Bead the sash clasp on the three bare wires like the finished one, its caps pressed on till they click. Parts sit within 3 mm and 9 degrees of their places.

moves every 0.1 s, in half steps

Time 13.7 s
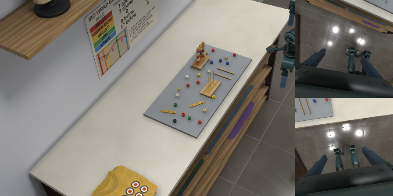C546 R644799654500600500546500589110e713758679 L615804558500600501546499589110e661763500

hold
hold
B501502499
B503505499
B505508498
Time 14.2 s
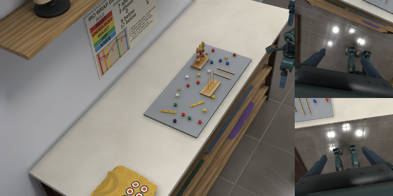C546 R643799654500600500546500589110e712758679 L614804558500600501547499589110e660763500

B506511497
B507513496
B508516496
B510518495
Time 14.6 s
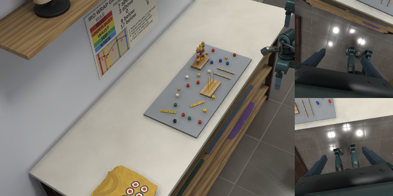C546 R638799651500600500547500588110e708758676 L608804555500600501548499588110e654763497

B512520495
B513522494
B514525493
B515527493
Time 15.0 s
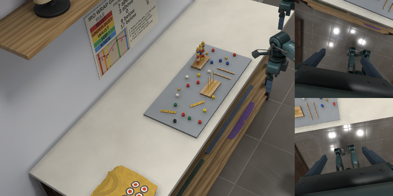C546 R630799647500600500549500587110e701758671 L598804552500600501549499587110e644763493

B516529493
B517530492
B518532491
B519534491
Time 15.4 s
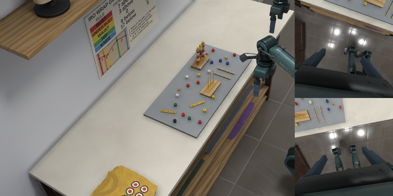C546 R619799642500600500551500586110e691758664 L585804547500600501551499586110e630763488

B520536490
B521537490
B521537490
B522538490
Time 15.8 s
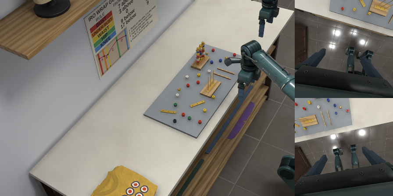C546 R606799635500600500553500585110e678758656 L569804542500600501554499584110e612763481

B523540489
B523541488
B523542488
B523541489
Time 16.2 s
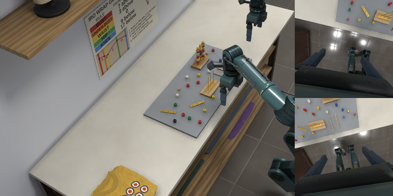C546 R591799629500600500556500583110e665758647 L551804537500600501556499583110e593763475

B524542489
B524542489
B524542489
B524542489
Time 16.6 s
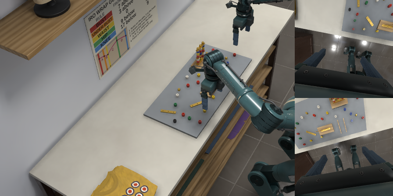C546 R576799623500600500559500581110e649758639 L533804533500600501559499581110e572763469

B524542488
B523541488
B522540489
B522539490
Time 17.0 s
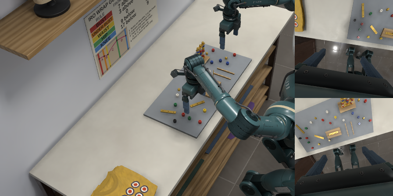C546 R562799619500600500561500579110e635758631 L517804529501600501561499579110e552763464

B522538490
B521536490
B520535490
B519534491
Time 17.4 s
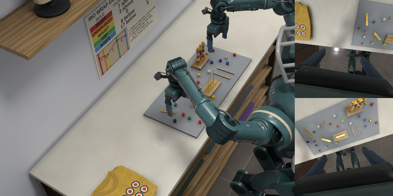C546 R547799614500600500564500577110e621758625 L498804526500600501564499577110e534763460

B518533491
B517531492
B516529492
B515527493
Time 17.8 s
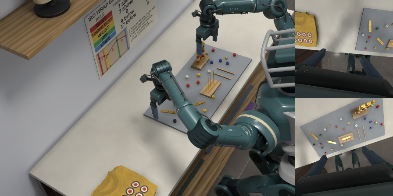C546 R535799610500600500565500576110e609758619 L485804524501600501566499575110e518763457

B514525493
B513522494
B512520495
B510518495
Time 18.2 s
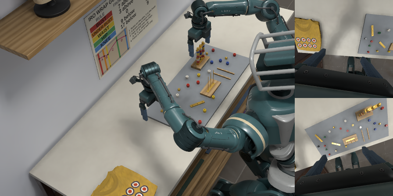C546 R527799608500600500567500575110e601758616 L475804523501600501567499574110e506763455

B509516496
B507513496
B506511497
B504508498
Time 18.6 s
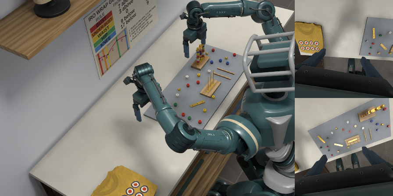C546 R522799607500600500567500574110e596758614 L469804522501600501568499574110e499763454

B503506499
hold
hold
hold
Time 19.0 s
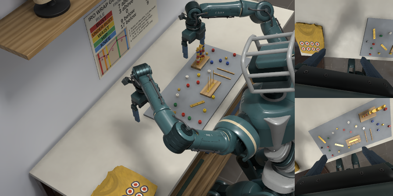C546 R521799607500600500568500574110e594758613 L468804522501600501568499574110e498763454

R502520508500514500460
R505540515500528500460
R506552521500534500460
R506554521501536502460
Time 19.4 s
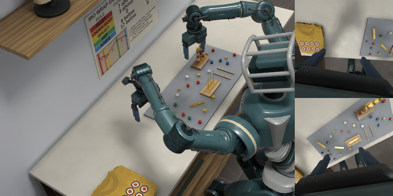C546 R522807610500600500580500560086e596759616 L468804522501600501568499574110e498763454

R506556519500536500460
R506556519500536500460e509504510
R506556519500536500460
R505554517500538500467
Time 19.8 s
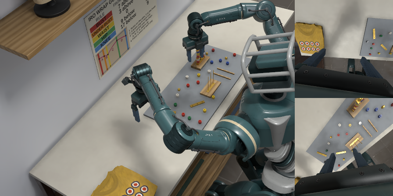C546 R523819614500600500593500537050e598761618 L468804522501600501568499574110e498763454

R505556517500536500500
R505556517500536500500
R505556517500536500500
R505556517501536502500
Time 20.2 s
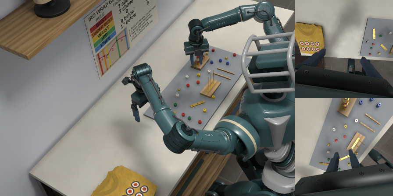C546 R524830617500600500599500511031e598763621 L468804522501600501568499574110e498763454

R505556515501536502500e500522521
R504556513500536500500e500532527
R504558513500536500500e498536528
R505556515500536500500e498528520
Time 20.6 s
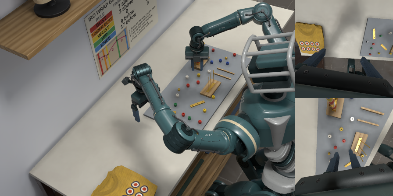C546 R525842620500600500599500485031e598769626 L468804522501600501568499574110e498763454

R504556513500536500500e497526518
R503558511500538500500e496532520
R503558510500538500500e495530518
R503556510500536500500e495530516
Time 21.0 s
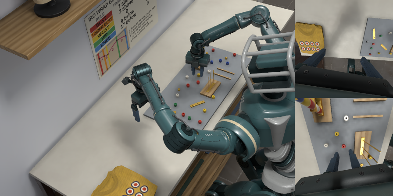C546 R526854623500600500591500459031e597775630 L468804522501600501568499573110e498763454

R502552508501532502500e495532516
R501544504501526502500e495526512
R501526502500516500500
hold
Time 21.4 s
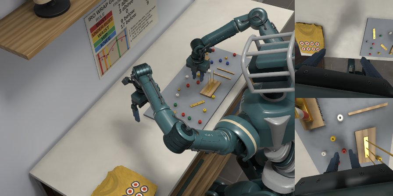C546 R527862623500600500584500445031e596780632 L468804522501600501568499574110e498763454

hold
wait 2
R499518498
R499534498
R499534498
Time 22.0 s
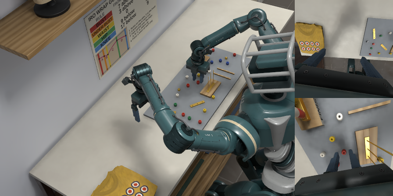C546 R527865623500600500584500445031e595781632 L468804522501600501568499574110e498763454

R500518500501500502500e498516507
R500508500
hold
hold
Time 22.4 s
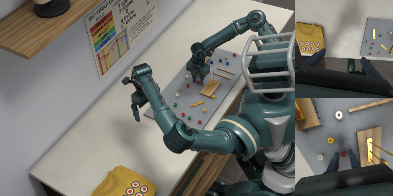C546 R526868623500600500584500445031e595784633 L468804522501600501568499574110e498763454

R499500498500500500469
hold
R500500500
hold
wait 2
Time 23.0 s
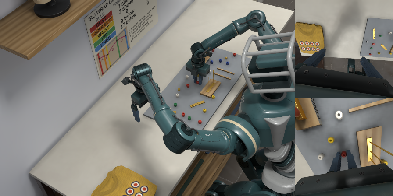C546 R526868623500600500584500445017e595783633 L468804522501600501568499574110e498763454

hold
hold
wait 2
R500472500
R500442500
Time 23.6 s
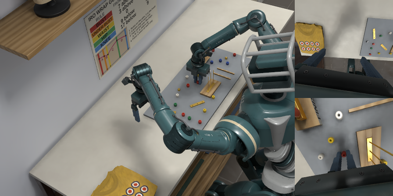C546 R526866623500600500584500445016e595783633 L468804522501600501568499574110e498763454

R504416499
R513408496
R531410491
R550418485e555456494
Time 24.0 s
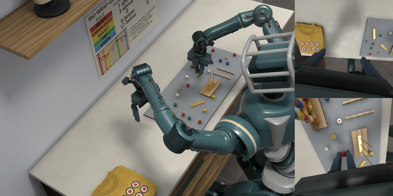C546 R529848622499600500584501445016e602775632 L468804522501600501568499574110e498763454

R564430483
R569440481
R560460484
R544480487
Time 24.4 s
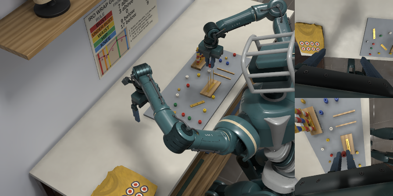C546 R542835619499600500584501445016e616769632 L468804522501600501568499574110e498763454

R523494493
hold
hold
R500500500
hold
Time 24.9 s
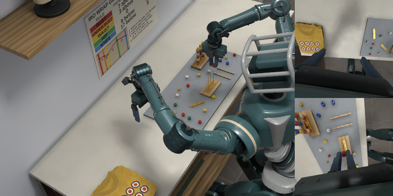C546 R545835617500600500584500445016e618769632 L468804522501600501568499574110e498763454

hold
hold
R500518500500502500500
R500534500
R500538500
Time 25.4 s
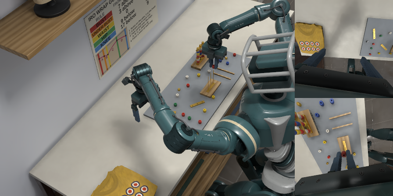C546 R545838617500600500583500445016e618770633 L468804522501600501568499574110e498763454

R500534500
R500548500e489510505
R500568500e483516507
R500584500e478524511
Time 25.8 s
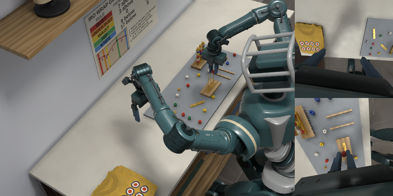C546 R545846617500600500583500445016e616772634 L468804522501600501568499573110e498763454

R500586500e478538517
R500564500e485540519
R500538500e494532514
R500514500e498516507
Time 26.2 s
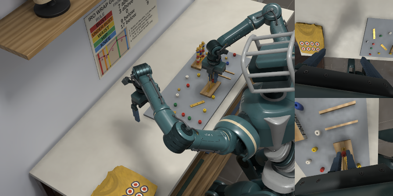C546 R545862617500600500583500445016e612779637 L468804522501600501568499574110e498763454

hold
hold
hold
R500500500500500500515
hold
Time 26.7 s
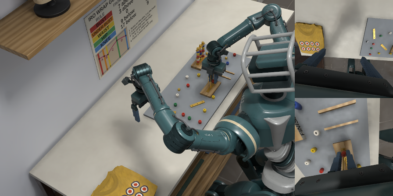C546 R545862617500600500583500445016e612780638 L468804522501600501568499574110e498763454

hold
hold
hold
hold
R500480500
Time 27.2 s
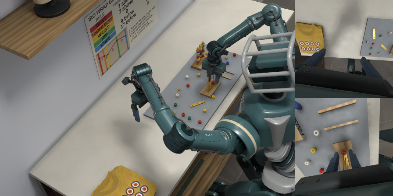C546 R545862617500600500583500445031e612780638 L468804522501600501568499574110e498763454

R500448500
R500416500
R500396500
R486406515e507468483
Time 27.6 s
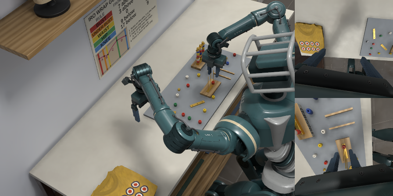C546 R545847617499600500583501445031e616775636 L468804522501600501568499574110e498763454

R461438543e479484487
R443486566e455508495
R436532572e442528503
R443566566
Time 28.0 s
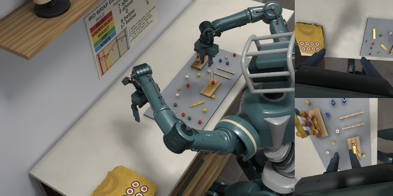C546 R535842629500600500583500445031e609776635 L468804522501600501568499574110e498763454

R453590552
R469594535
R484580517
R494552506
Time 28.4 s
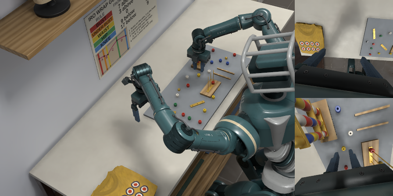C546 R529859637500600500583500445031e601785637 L468804522501600501568499574110e498763454

R498522501
hold
hold
hold
hold
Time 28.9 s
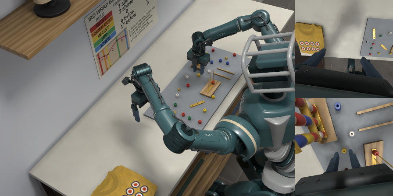C546 R528862637500600500583500445031e601787637 L468804522501600501568499574110e498763454

R500518500
R502534499
R502534499
R500520500
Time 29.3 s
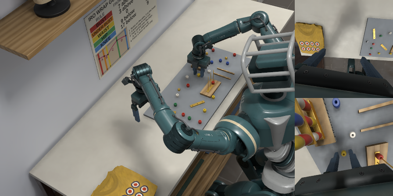C546 R529867637500600500583500445031e600789638 L468804522501600501568499574110e498763454

hold
hold
hold
R500500500500500500469
hold
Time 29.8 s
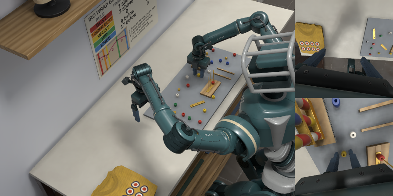C546 R528868637500600500583500445029e600789638 L468804522501600501568499574110e498763454

hold
hold
hold
hold
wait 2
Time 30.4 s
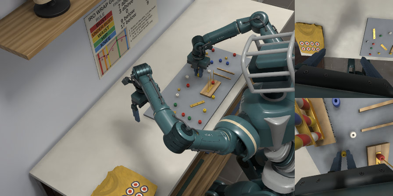C546 R528868637500600500583500445016e600789638 L468804522501600501568499574110e498763454

R502468499e505480494
R505436494e512466492
R511412480e520456490
R520410463e528452487
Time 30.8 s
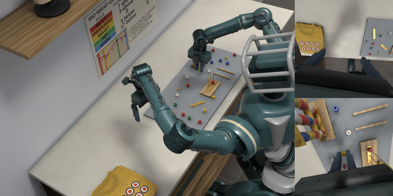C546 R530855634499600500583501445016e602783636 L468804522501600501568499574110e498763454

R530414447
R535420435
R541430427
R540442425
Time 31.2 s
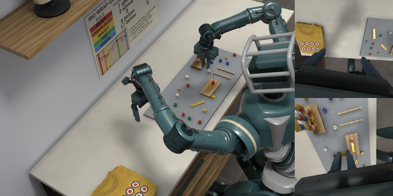C546 R537839620499600501583501445016e610774634 L468804522501600501568499574110e498763454

R535464437
R525480451e514478490
R513494475
R505498490
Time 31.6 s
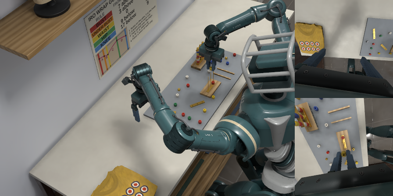C546 R541835612499600500583501445016e613769631 L468804522501600501568499573110e498763454

hold
hold
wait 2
R498516501
R498532501
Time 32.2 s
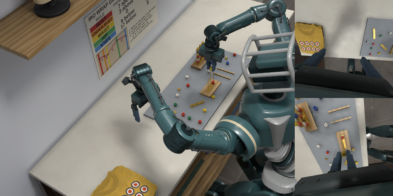C546 R542836612499600500583500445016e613770632 L468804522501600501568499574110e498763454

R498536501
R500532500
R500548500
R500570500
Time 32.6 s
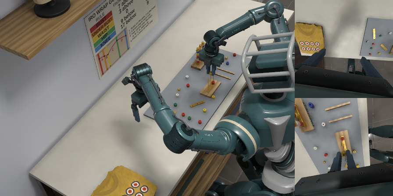C546 R541844612500600500583500445016e611773633 L468804521501600501568499574110e498763454

R500586500e480526510
R500584500e478526509
R500562500500500500500e483520505
R500536500
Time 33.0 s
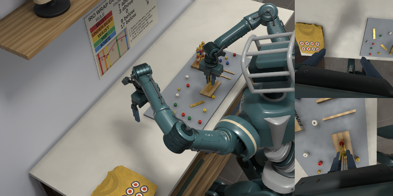C546 R541860612500600500583500445016e607778635 L468804522501600501568499574110e498763454

R500516500
hold
hold
hold
R500498500500500500515
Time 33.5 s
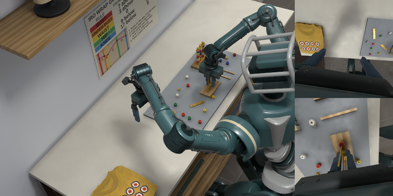C546 R541862612500600500583500445016e607779635 L468804522501600501568499574110e498764454

hold
hold
hold
R500484500
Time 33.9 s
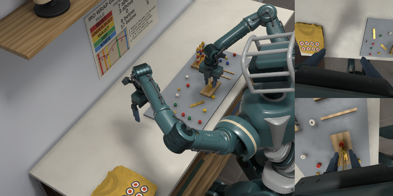C546 R541862612500600500583500445031e607779635 L468804522501600501568499574110e498763454

R500456500
R500428500
R500408500
R489410503e509466483
